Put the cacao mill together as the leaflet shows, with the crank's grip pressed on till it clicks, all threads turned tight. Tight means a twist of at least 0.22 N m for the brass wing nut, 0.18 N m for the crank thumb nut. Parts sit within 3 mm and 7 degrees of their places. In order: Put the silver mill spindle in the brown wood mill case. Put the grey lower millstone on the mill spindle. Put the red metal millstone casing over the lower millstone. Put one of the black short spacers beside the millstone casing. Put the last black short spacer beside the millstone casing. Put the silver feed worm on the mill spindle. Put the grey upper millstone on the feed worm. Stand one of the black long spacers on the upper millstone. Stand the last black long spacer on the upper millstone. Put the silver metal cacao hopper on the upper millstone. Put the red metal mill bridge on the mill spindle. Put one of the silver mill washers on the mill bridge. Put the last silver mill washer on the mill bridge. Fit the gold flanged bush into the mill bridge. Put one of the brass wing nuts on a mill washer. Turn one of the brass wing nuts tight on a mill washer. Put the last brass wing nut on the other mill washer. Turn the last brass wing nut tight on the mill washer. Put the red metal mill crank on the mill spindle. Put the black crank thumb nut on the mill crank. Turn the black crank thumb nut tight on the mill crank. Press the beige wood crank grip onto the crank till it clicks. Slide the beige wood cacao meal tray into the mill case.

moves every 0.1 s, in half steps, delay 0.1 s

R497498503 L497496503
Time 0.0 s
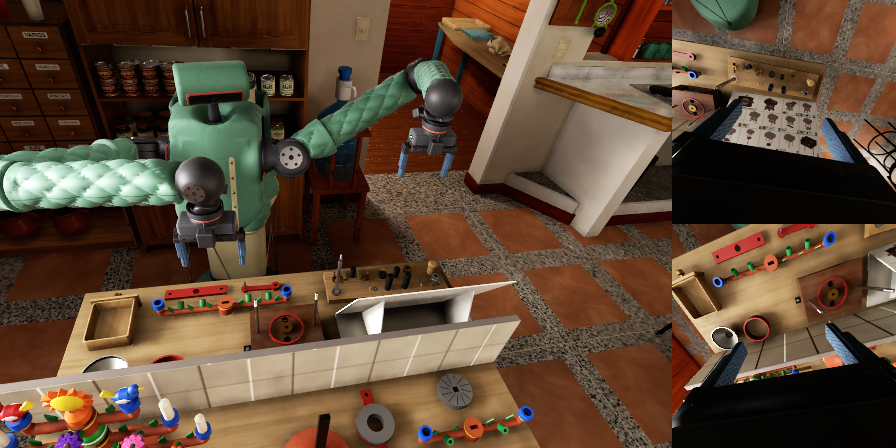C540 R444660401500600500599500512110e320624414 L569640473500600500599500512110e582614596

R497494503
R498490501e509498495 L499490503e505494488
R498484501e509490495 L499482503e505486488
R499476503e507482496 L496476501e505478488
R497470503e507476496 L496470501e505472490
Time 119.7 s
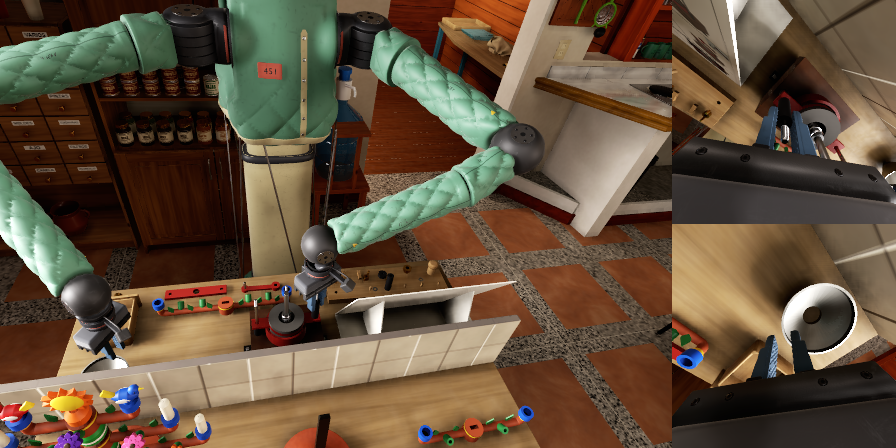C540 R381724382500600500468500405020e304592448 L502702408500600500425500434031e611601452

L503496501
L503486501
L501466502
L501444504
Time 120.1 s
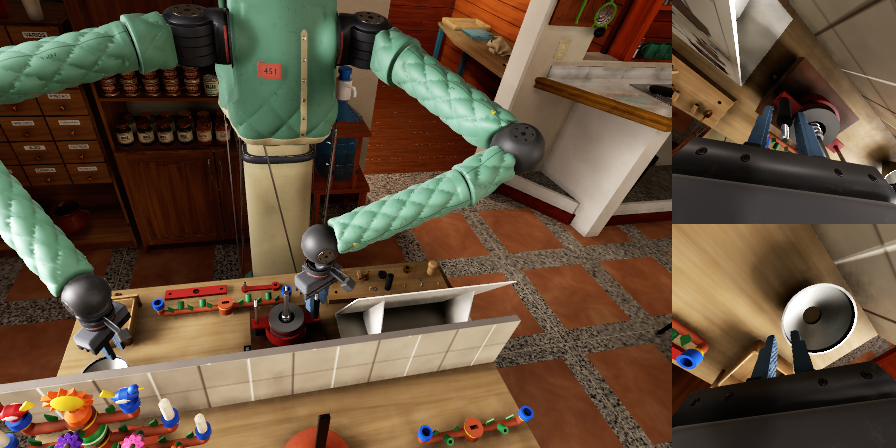C540 R381724382500600500468500405020e304592448 L502700408500600500425500434031e612600452

L501430504
L509430510e509464501
L523440520e521466512
L543464537e534478527
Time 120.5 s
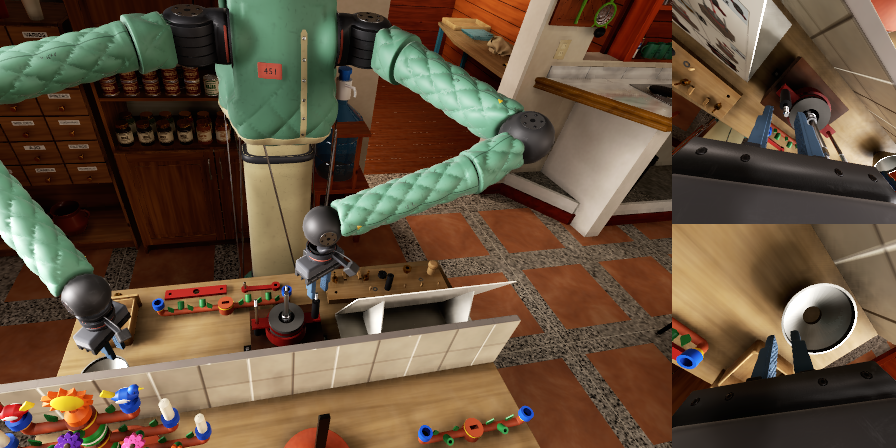C540 R381724382500600500468500405020e304591448 L504687409500600500425500434031e616592454

L559488548
L575514562500500500505
L588530573
L597542580e570512581
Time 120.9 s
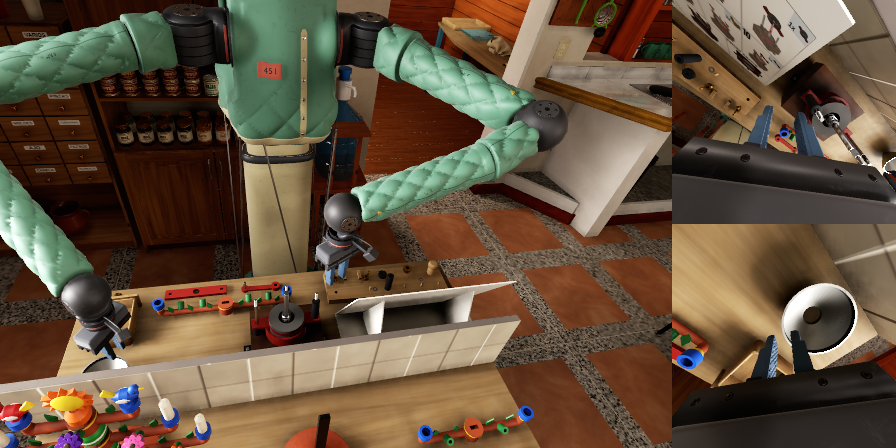C540 R382724382500600500468500405020e304591448 L518688421500600500425500434036e629592467

L603552585
L605554586
L606556588
L602558583
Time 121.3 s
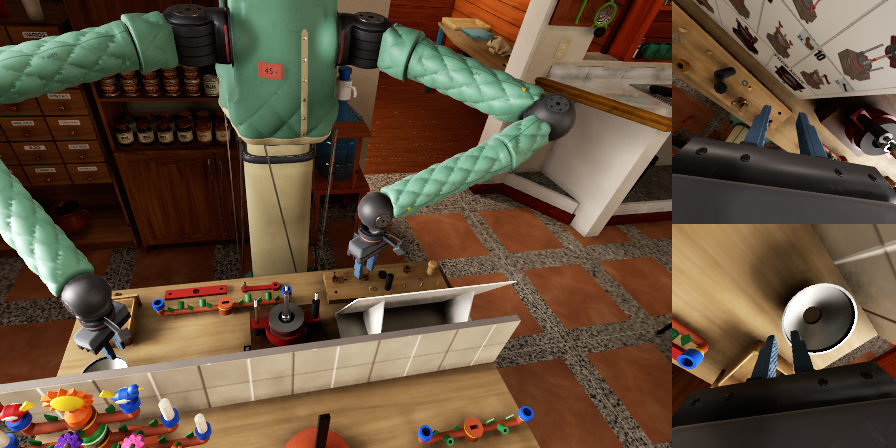C540 R381724382500600500468500405020e304592448 L539699438500600500425500434036e644595489

L597566580e547512594
L583562568
L560546550
L540532533
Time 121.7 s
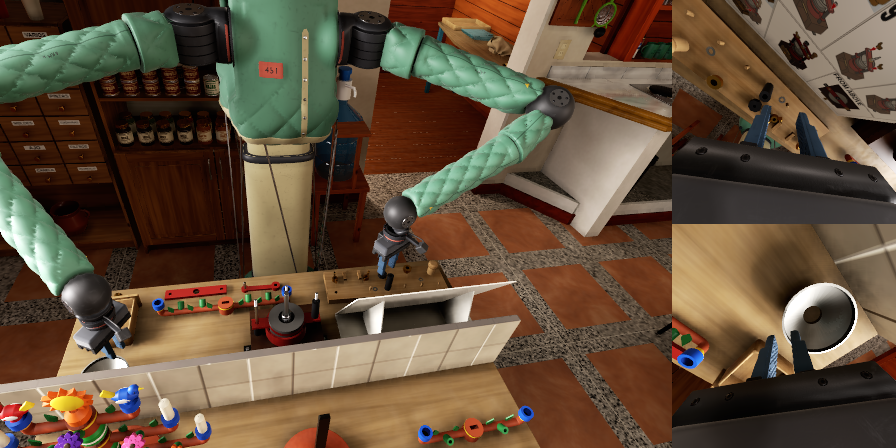C540 R381724383500600500468500405020e304592448 L556712452500600500425499434036e653597507

L531526524
L519518515
L509508510
hold
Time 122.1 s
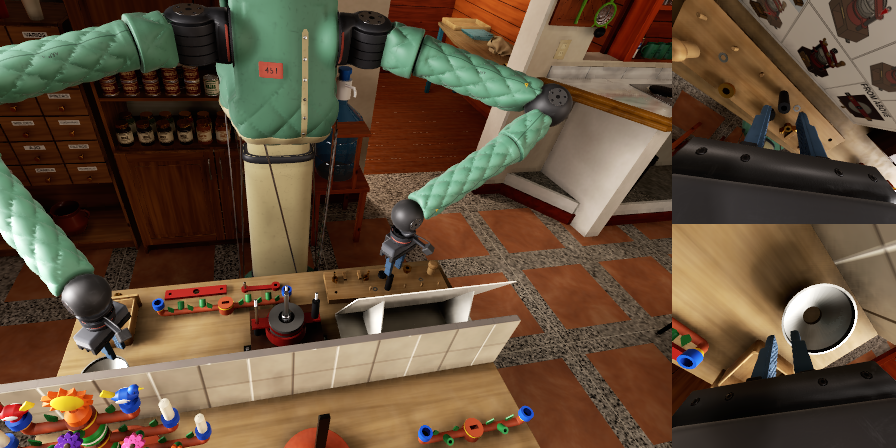C540 R381724382500600500468500405020e304592447 L560716455500600500425500434036e655598512

hold
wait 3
L498498501
hold
hold
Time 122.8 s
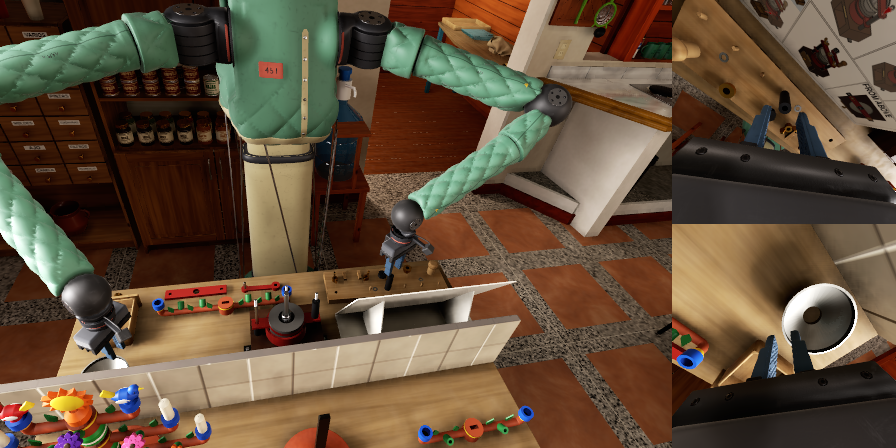C540 R381724382500600500468500405020e304592448 L560716455500600500425500434036e654598511

hold
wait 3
L499528503
L499554503
L499556503
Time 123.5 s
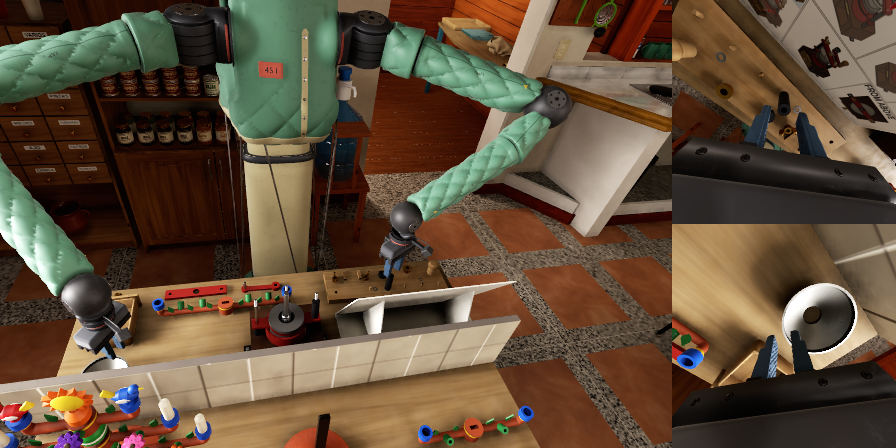C540 R381724382500600500468500405020e304592448 L560721455500600500425500434036e653601510

L501538502
L501520502
L501506504
hold
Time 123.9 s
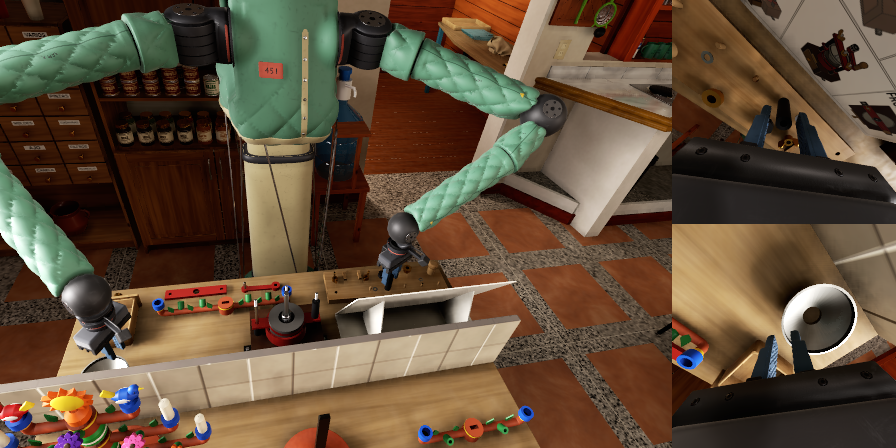C540 R382724382500600500468500405020e304592448 L560727455500600500425500434036e652604508

L501496504500500500473
L501498502
hold
hold
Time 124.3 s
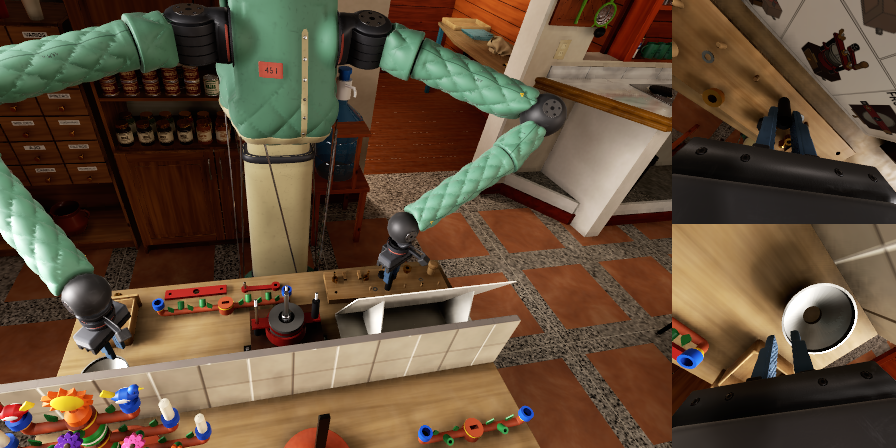C540 R381724382500600500468500405020e304592448 L560727455500600500425500434018e652604508

hold
hold
L501482502
L501466502e500482494
L496454499
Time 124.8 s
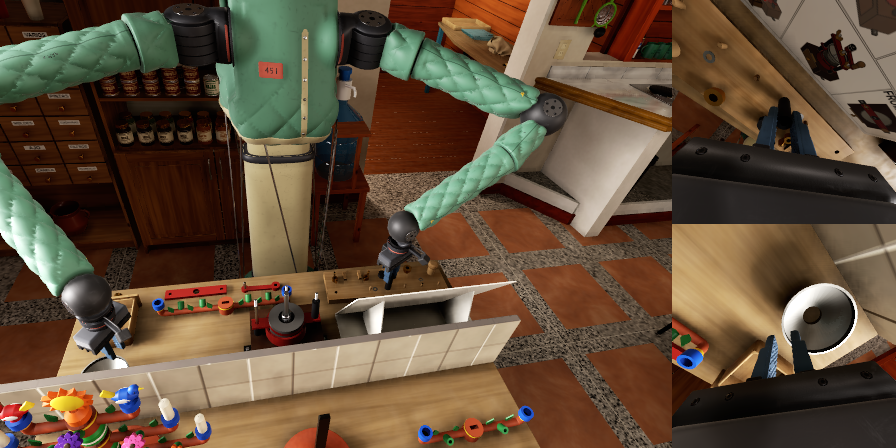C540 R381724382500600500468500405020e304592448 L560724455500600500425500434018e653602509

L486448494
L463438482
L440430469
L424432459
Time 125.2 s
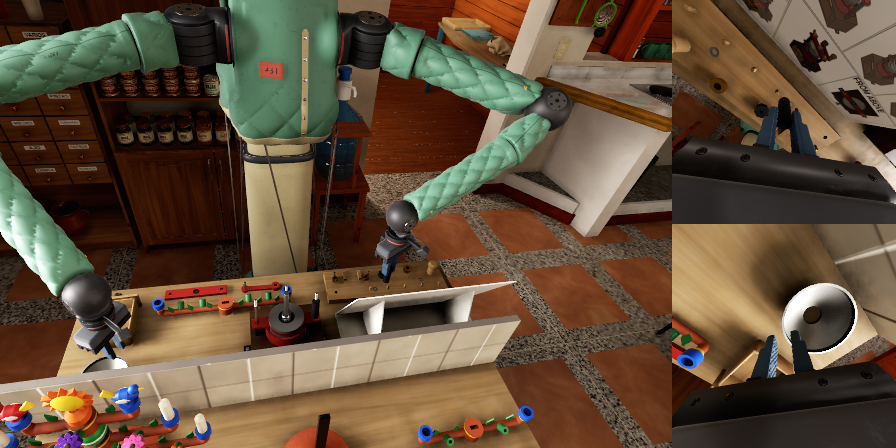C540 R381724383500600500468500405020e304592448 L553712451500600500425500434018e652598504

L416438453e458490408
L406442450e446490396
L394444446e434490385
L391450442
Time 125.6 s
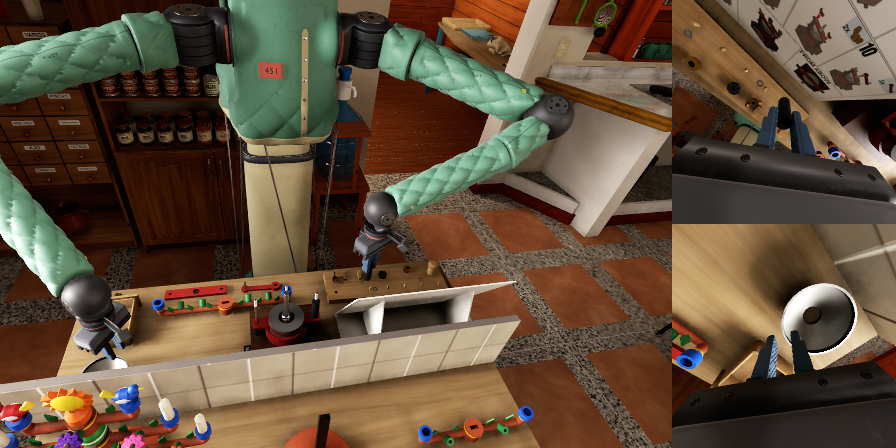C540 R381724382500600500468500405020e304592448 L534700440500600500425500434018e641596484

L391454442
L389454441
L389454443e411492398
L391454442
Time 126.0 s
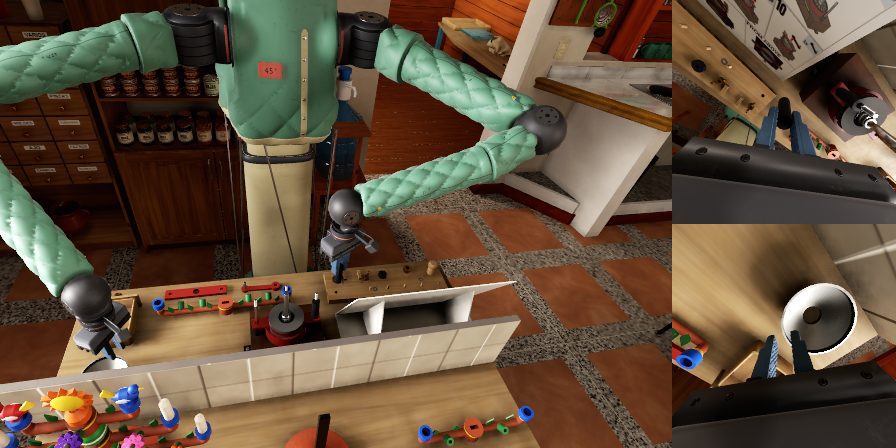C540 R381724382500600500468500405020e304592448 L511691428500600500425500434018e625595463

L391454442
L394458444
L394460444
L394460444e395494429
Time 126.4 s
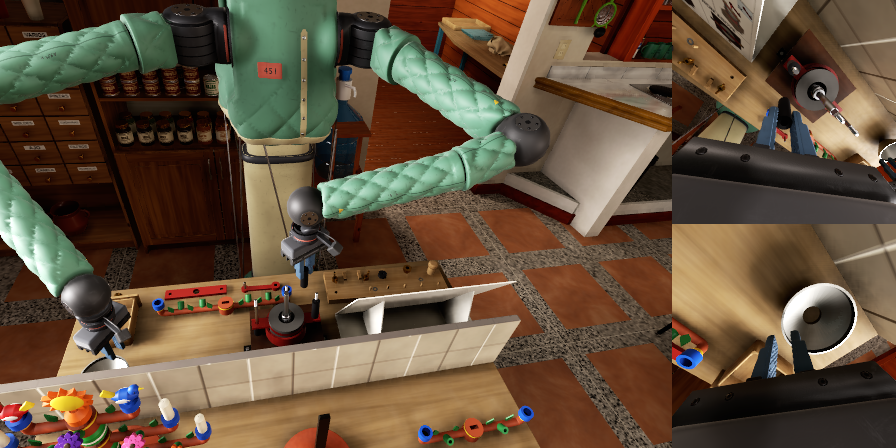C540 R381724382500600500468500405020e304591448 L488683415500600500425500434018e606594446

L396460445e400490436
L411464453e412492448
L432476465e425500461
L452488475
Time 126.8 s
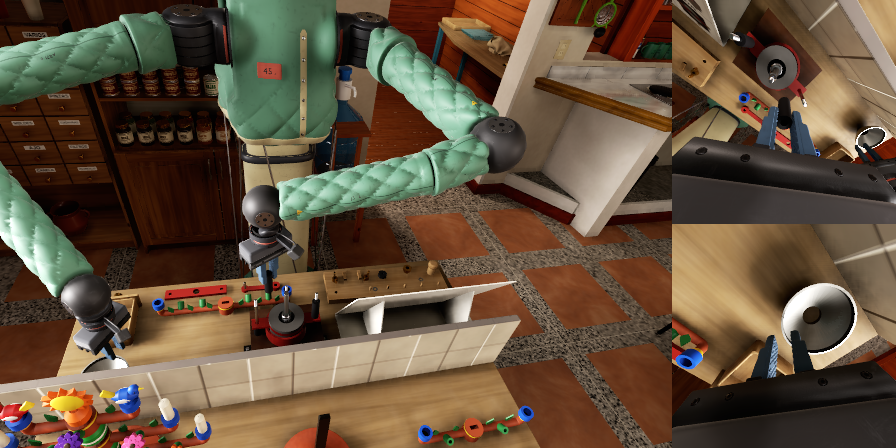C540 R381724382500600500468500405020e304591448 L469676405500600500425501434018e588591436

L462494481
L478500490
L491502497
L498504501
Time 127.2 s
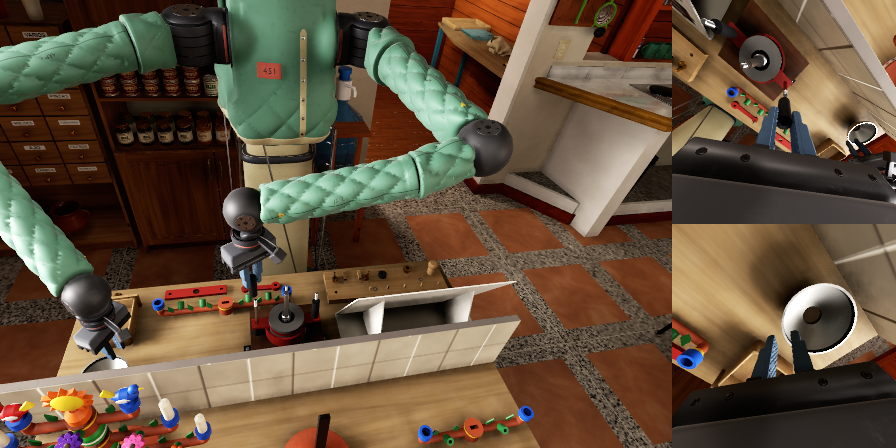C540 R381724382500600500468500405020e304591448 L463676402500600500425500434018e583592433

L501504502
hold
hold
hold
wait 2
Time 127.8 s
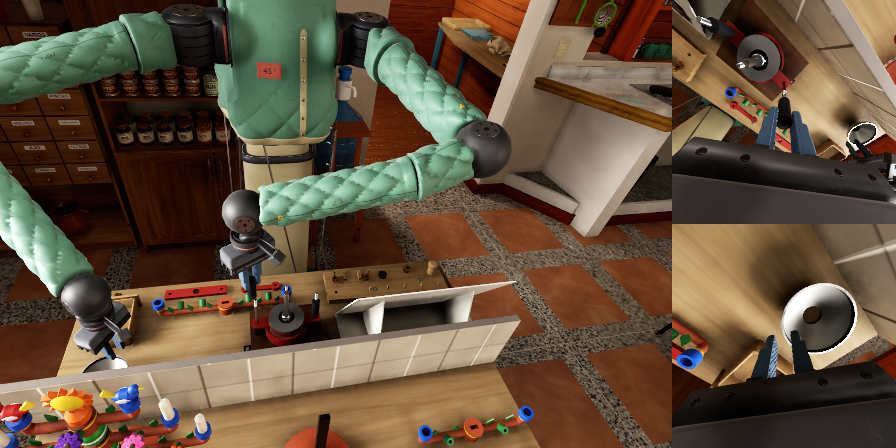C540 R381724382500600500468500405020e304591448 L463677402500600500425500434018e582593433

L504498505
hold
L503496503
hold
hold
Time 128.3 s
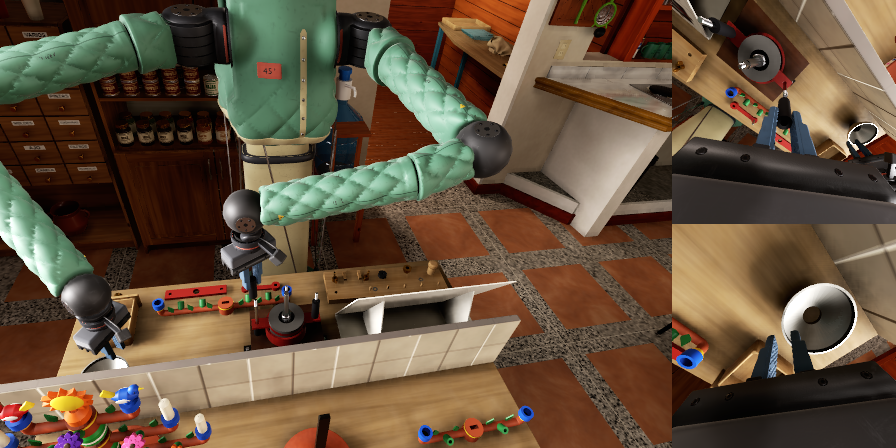C540 R381724382500600500468500405020e304591448 L463677402500600500425500434018e583593433

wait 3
L503498501
L506500498
L509500495
L509500495
L508502498
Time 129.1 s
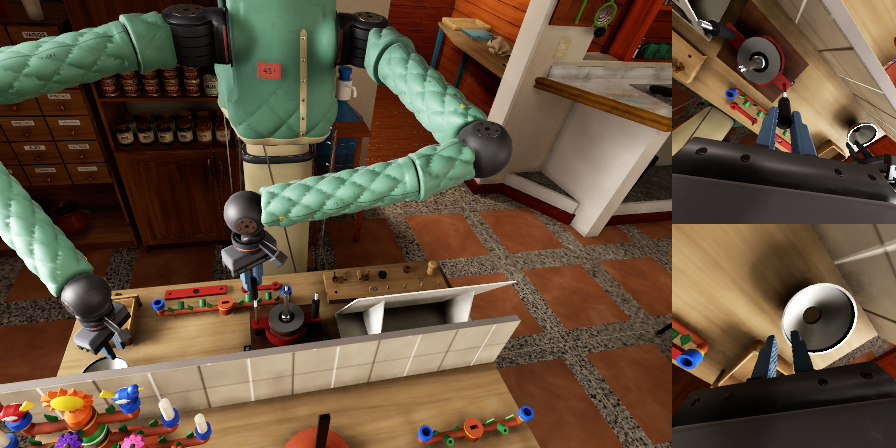C540 R381724382500600500468500405020e304591448 L464678401500600500425500434018e583593434

L504506501
L503508501
L501508504
L501510504
